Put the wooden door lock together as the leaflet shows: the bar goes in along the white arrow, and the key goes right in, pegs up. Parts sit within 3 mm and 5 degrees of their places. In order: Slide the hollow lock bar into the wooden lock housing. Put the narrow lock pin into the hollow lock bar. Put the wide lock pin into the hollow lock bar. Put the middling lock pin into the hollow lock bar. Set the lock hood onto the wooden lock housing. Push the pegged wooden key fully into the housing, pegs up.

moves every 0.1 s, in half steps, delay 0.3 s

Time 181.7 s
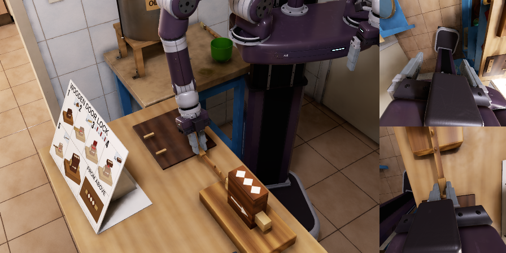C542 R499727472518594471414501449019e488603489 L621660486500600501401500485094e632550531

R508502489
R508500489
R511498486
R513496484
hold
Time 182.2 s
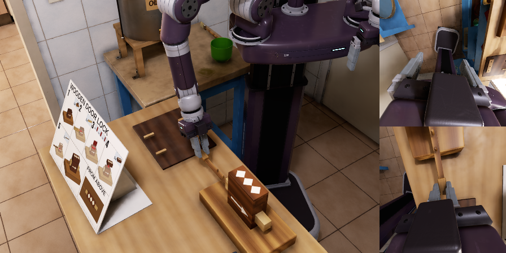C542 R501728468519594471414501449019e489604485 L621660486500600501401500485094e632550531

hold
R501498501
R501498501
hold
hold
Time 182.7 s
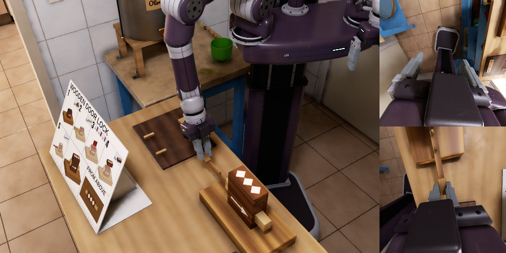C542 R503727466518594471414501449019e492604482 L621660486500600501401500485094e632550531

hold
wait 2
R510498490
R518498473
R528498457
R532498450 L503500500
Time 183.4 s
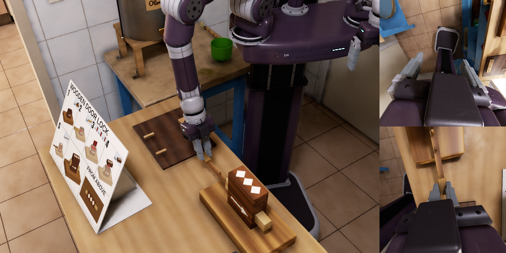C542 R503728466518594471414501449019e492604482 L621660486500600501401500485094e632550531

R535498447e532500453 Le500502500
R534498449
R532498450499500499500
R527498456
R521498467
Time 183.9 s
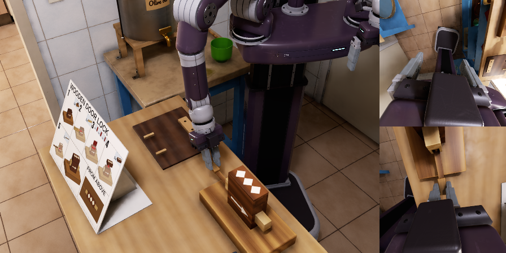C542 R510728454518594472414501449019e499604473 L621660486500600501401500485094e632550531

R514498480e511500480 Le500502500
R511498486
R508498489
R507498493
hold
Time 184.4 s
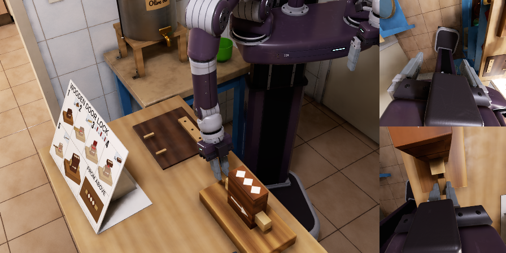C542 R516728445518594471414501449019e506604465 L621660486500600501401500485094e632550531

hold
hold
R503500497500498500519
hold
hold
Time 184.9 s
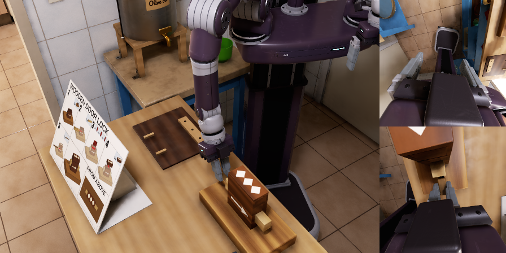C542 R516728444518594471414501449019e508604464 L621660486500600501401500485094e632550531

hold
R501496504
R497486509
R494472514
R489452523
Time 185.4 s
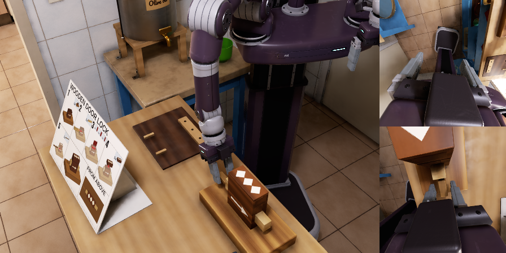C542 R517728443519594472414501448038e508604463 L621660486500600501401500485094e632550531

R486436531
R482428535
R483430534
R487444527500500500500
R493462518
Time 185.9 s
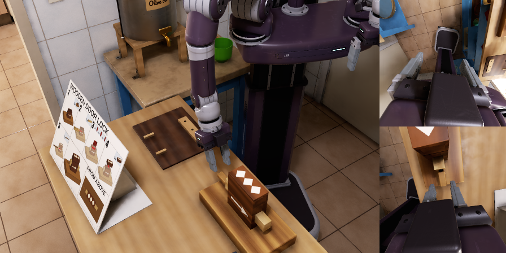C542 R514717448518594471414501448038e506595468 L621660486500600501401500485094e632550531

R499482510
hold
hold
R501498501
hold
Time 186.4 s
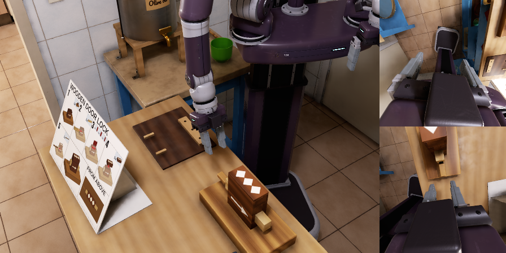C542 R511706453518594471414501448038e503583474 L621660486500600501401500485094e632550531

hold
hold
hold
hold
hold
